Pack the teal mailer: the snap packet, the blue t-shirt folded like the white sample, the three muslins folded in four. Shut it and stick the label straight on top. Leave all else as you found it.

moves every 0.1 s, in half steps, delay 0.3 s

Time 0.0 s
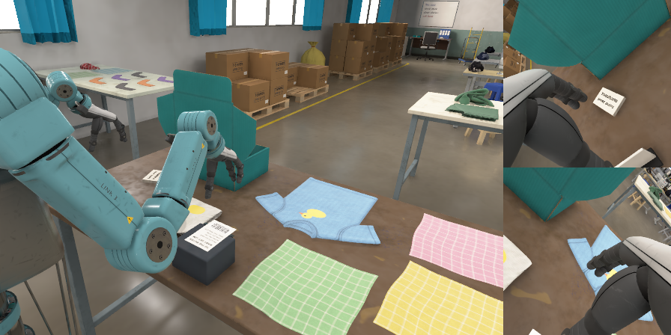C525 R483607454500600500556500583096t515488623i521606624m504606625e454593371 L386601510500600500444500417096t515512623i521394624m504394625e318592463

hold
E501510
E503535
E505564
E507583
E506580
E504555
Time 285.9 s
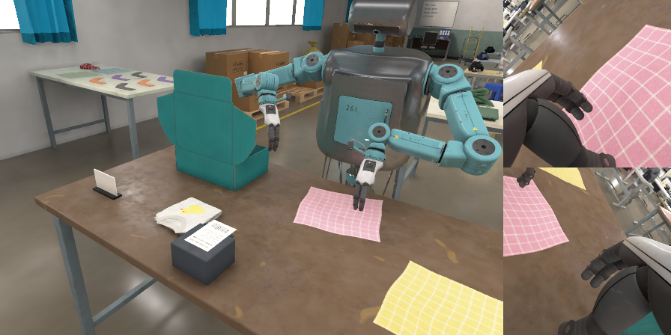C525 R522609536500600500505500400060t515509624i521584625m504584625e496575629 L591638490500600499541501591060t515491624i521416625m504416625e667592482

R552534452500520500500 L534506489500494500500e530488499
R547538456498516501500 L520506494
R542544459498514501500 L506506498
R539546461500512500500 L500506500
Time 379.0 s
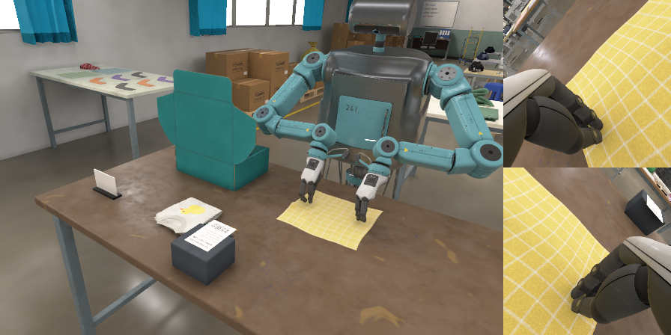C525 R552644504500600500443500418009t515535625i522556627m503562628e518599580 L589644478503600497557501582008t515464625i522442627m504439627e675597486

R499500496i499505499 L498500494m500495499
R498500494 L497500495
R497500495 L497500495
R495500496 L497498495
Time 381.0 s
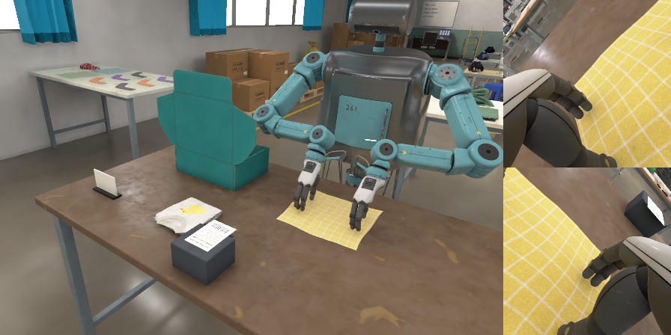C525 R549645499500600500443500418065t515507624i521587625m504586626e518597578 L586645473503600496557501582065t515493625i521413625m504413626e672596485

R500506500 L500506500
R500506500 L500506500
Rm500501500 L500504500
hold
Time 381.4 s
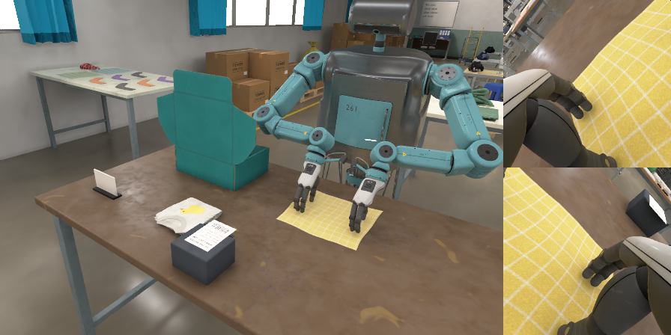C525 R550646499500600500443500418065t515507624i521587625m504586626e518598578 L586646473503600497557501582065t515493625i521413625m504413626e672596486

hold
Rt500505500i500494500m500495500 Lt500495500i500506500m500505500
hold
Lm500505500
Rt500505500i500495500m500495500 Lt501495500i500505500m500505500
Ri500495500m500495500 Li500505500m500505500
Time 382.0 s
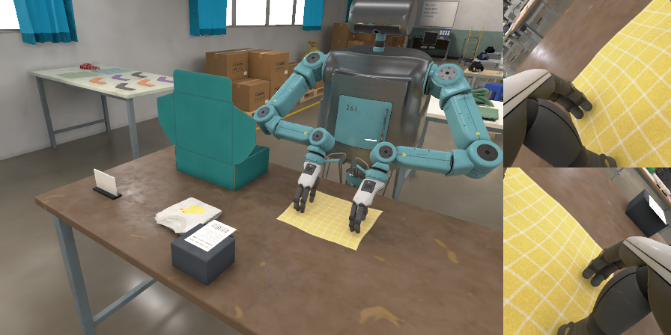C525 R550646499500600500443500418064t515507624i521586625m504586625e518598578 L586646473503600497557501582064t515493624i521414625m504414626e672597486

Rt500504500i500495500 Li500505500m500505500
Rt500504500i500495500m500495500 Lt500495500i500505500m500506500
Rt500505500i500495500m500495500 Li500505500m500506500
Ri500495500 Lt500495500i500505500m500506500
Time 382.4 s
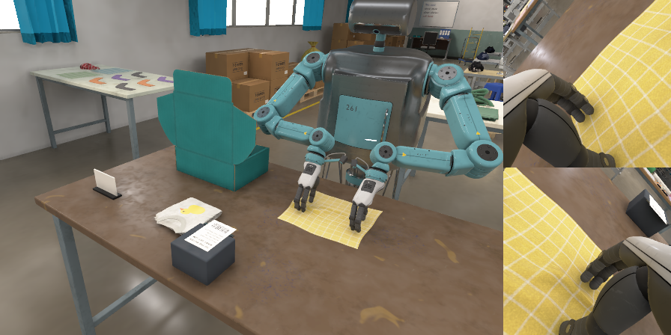C525 R550646499500600500443500418053t515511624i521579625m504580625e518598578 L586646473503600497557501582054t515490624i521421625m504420626e672597486

Rt500505500i500495500m500496500 Lt501495500i500505500m500506500
Rt501505500i500495500m500496500 Lt501495500i500505500m500506500
Rt501505500i500495500m500496500 Lt501495500i500505500m500506500
Rt500505500i500495500m500496500 Lt500494500i500505500m500506500
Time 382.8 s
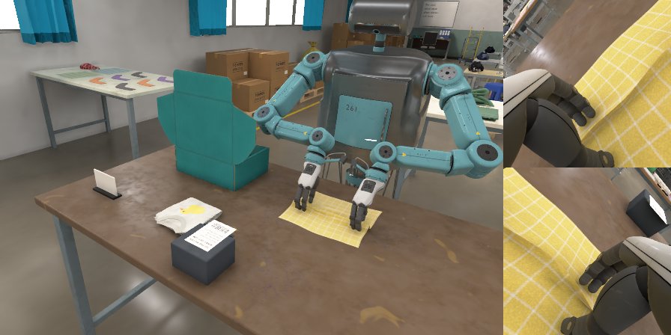C525 R550646499500600500443500418044t515515624i521574625m504574625e518598578 L586646473503600497557501582045t514487624i521427625m504427626e672597486

Rt500505500i500495500m500496500 Lt500494500i500505500m500506500
Rt500505500i500495500m500496500 Lt500494500i500505500m500506500
Rt500506500i500495500m500496500 Lt501494500i500505500m500506500
Rt500506500i500495500m500496500 Lt501493500i500505500m500506500
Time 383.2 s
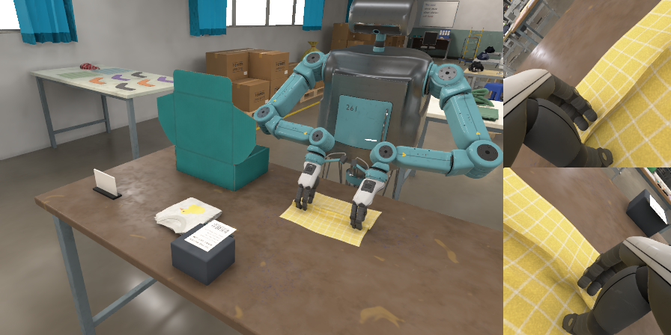C525 R550646499500600500443500418035t515519625i521568625m504569625e518598578 L586646473503600497557501582035t515483624i521433625m504435626e672597486

Rt500506500i500495500m500496500 Lt501493500i500505500m500506500
Rt500506500i500495500m500496500 Lt500493500i500505500m500506500
Rt500506500i500495500m500496501 Lt500492500i500505500m500506500
Rt500507500i500494500m500496501 Lt500492499i500505500m500506499
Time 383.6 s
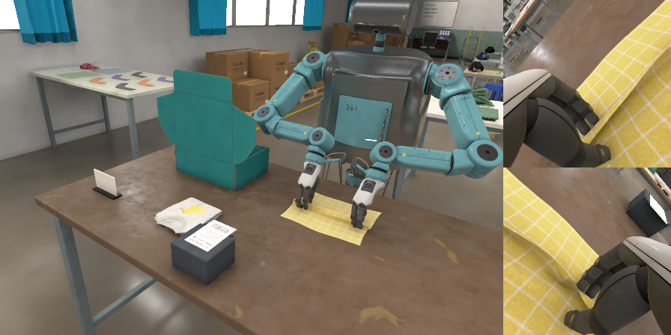C525 R550646500500600500443500418025t515523625i521563625m504564625e518598578 L586646474503600497557501582023t515479625i521439625m504442626e672597486

Rt501507500i500494500m500495500 Lt500491499i500506500m500507499
Rt501507500i500494500m500494500 Lt501492499i500506499
Rt501507499i500494499m500494499 Lt500494500i500506499
Rt500508499i500493498m500494499 Lt500495500i500506499
